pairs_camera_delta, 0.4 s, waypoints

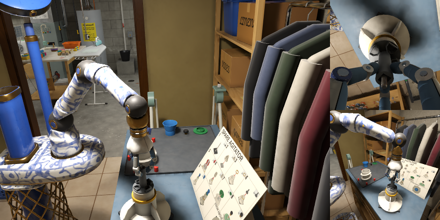R -84 220 973, 4 92 39, 69 25 -68, 21, tips 0 -19 146, 16 9 146, -16 9 146. Base. Camera 803, -4 -92 -39

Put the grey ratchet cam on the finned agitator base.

position x=+0 y=-9 z=-5 rotation rx=-0.1 ry=+0.0 rz=-0.1 grip=+7 thumb thumb_x=+0 thumb_y=-4 thumb_z=+0 index index_x=+4 index_y=+2 index_z=+0 middle middle_x=-3 middle_y=+2 middle_z=+0 | base forward=+0 left=+0 turn_left=+0.0
